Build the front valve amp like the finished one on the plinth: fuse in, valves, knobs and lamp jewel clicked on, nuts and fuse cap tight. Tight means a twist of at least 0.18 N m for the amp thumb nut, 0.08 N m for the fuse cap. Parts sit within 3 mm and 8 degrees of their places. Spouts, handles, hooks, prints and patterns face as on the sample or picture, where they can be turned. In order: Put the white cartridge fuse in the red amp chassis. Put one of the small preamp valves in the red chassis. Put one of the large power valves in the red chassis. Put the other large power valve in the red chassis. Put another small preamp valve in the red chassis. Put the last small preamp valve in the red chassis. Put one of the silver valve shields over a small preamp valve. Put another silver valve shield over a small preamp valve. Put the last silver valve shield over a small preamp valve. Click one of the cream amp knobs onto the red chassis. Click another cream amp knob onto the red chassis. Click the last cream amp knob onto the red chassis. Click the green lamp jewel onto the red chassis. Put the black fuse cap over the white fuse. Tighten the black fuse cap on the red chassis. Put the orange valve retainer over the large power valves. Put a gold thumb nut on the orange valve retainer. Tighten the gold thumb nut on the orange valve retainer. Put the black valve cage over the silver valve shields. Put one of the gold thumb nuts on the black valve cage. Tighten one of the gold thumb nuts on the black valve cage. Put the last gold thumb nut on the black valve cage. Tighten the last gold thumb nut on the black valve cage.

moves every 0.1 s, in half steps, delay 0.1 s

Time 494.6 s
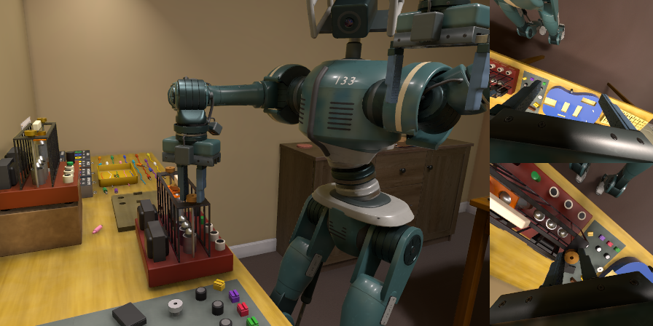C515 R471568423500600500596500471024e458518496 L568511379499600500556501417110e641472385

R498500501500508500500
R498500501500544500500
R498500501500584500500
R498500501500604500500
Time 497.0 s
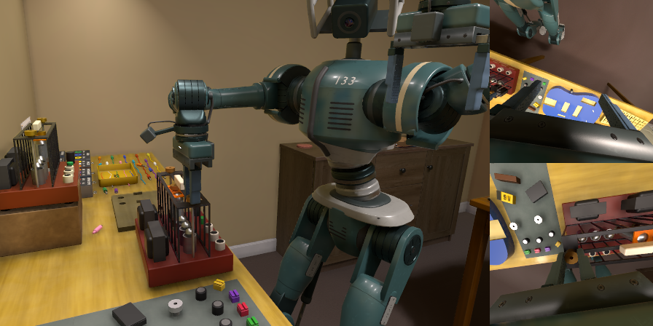C515 R471568423500600500471500596023e458522496 L568511379499600500556501417110e641472385

R498500501500610500500
R498500501500610500500
R498500501500608500500
R498500501500608500500
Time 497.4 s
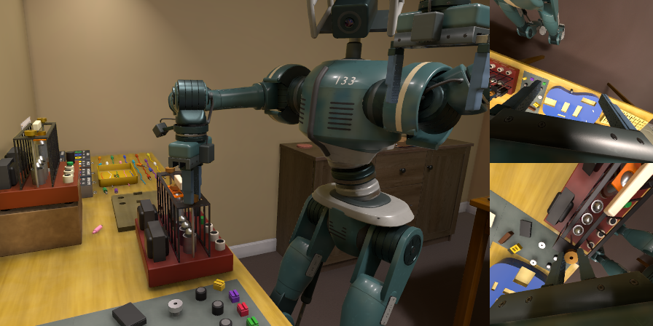C515 R471568423500600500548500588023e459523496 L568511379499600500556501417110e641472385

R498500501500602500500
R498500501500566500500
R498500501500526500500
hold
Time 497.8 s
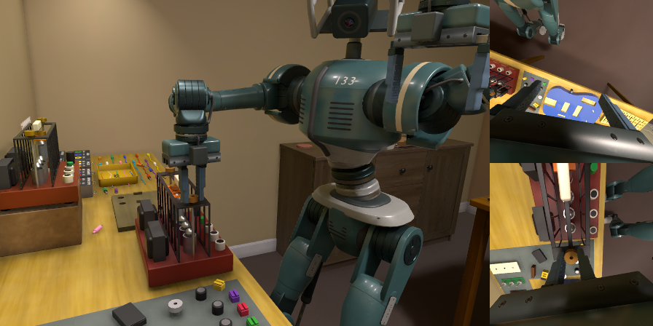C515 R471568423500600500588500548023e459524496 L568511379499600500556501417110e641472385

hold
R498500501500498500510
hold
hold
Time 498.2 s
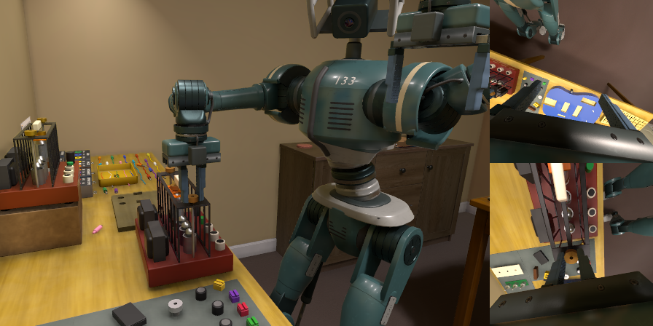C515 R471568423500600500588500547030e459524496 L568511379499600500556501417110e641472385

hold
R502500499500492500500
R500500500500456500500
R500500500500416500500
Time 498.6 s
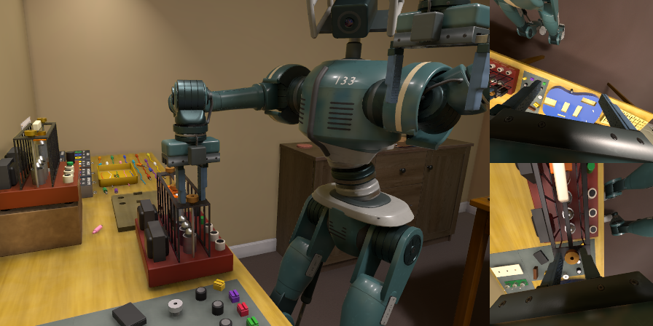C515 R471568423500600500586500551033e459524496 L568511379499600500556501417110e641472385

R500500500500396500500
R500500500500392500500
R500500500500392500500
R500500500500392500500
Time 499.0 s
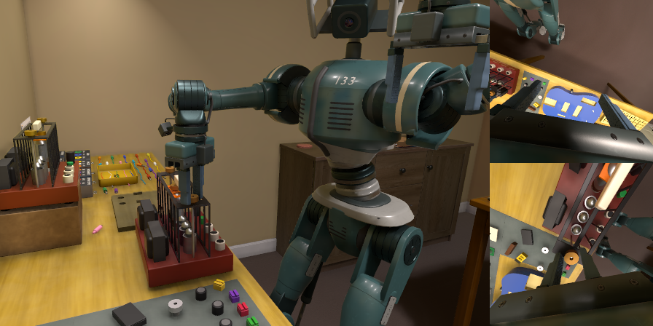C515 R471568423500600500529500596033e458522496 L568511379499600500556501417110e641472385

R500500500500390500500
R500500500500392500500
R500500500498392501500
R500500500498392501500
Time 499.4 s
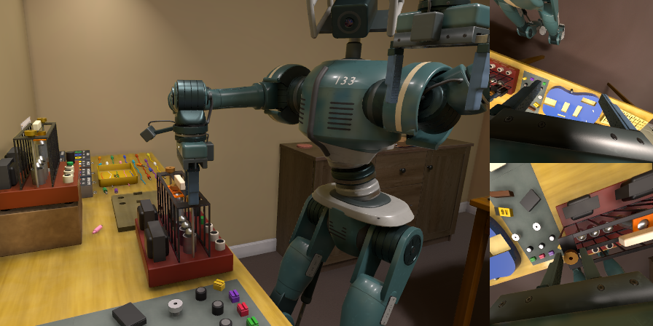C515 R471568423500600501453499588033e458521496 L568511379499600500556501417110e641472385

R500500500500390500500
R500500500500390500500
R501500498500390500500
R500500500500392500500
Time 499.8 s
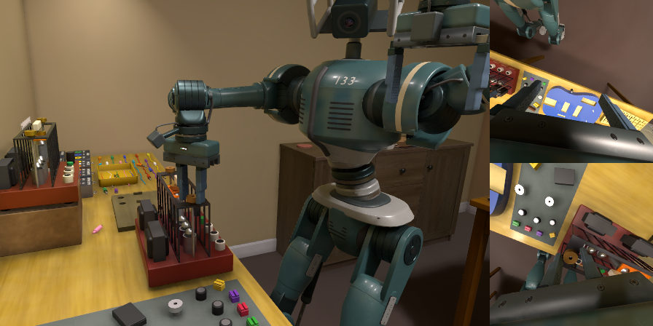C515 R471568423500600500404500529033e458521496 L568511379499600500556501417110e641472385

R500500500500392500500
R500500500500392500500
R500500500500392500500
R500500500500390500500
